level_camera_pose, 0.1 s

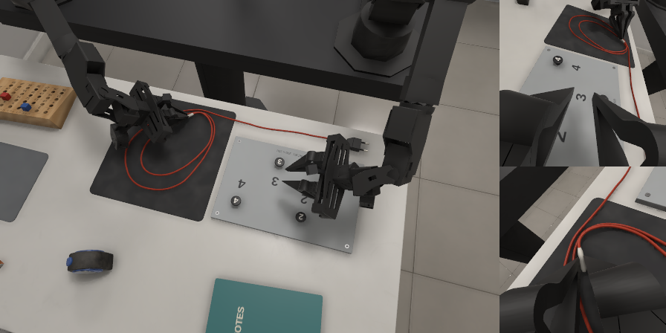R -180 647 391, 57 77 28, 49 -4 -87, 5. L 63 589 215, -72 66 22, 28 -2 96, 24. Camera 1467, -3 93 37, 100 3 0
R455662348557577528549496413005 L516647304428566522528498596024

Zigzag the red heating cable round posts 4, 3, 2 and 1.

R455654347558578525546495411000 L510647307437573528544504590025
